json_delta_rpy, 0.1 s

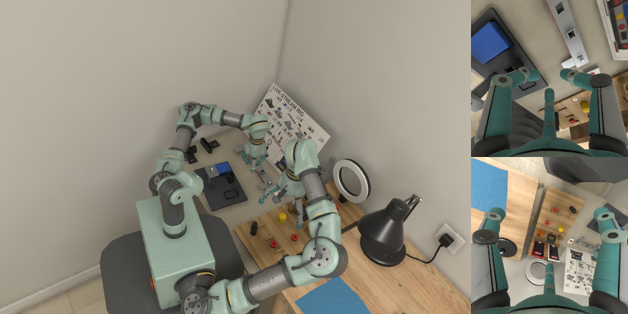R 383 -21 373, 0 0 -100, 0 100 0, 142, tips 0 -82 147, 71 41 147, -71 41 147. L 451 365 124, 0 0 -100, 100 6 0, 36, tips 0 28 144, 22 -13 144, -21 -12 144. Base. Camera -73 -597 1340, 28 62 -73, 93 -36 6

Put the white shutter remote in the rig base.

{"left": {"position": {"x": 17.0, "y": -16.9, "z": -1.3}, "rotation": {"roll": 0.0, "pitch": 0.2, "yaw": 0.7}, "grip": 0.37}}
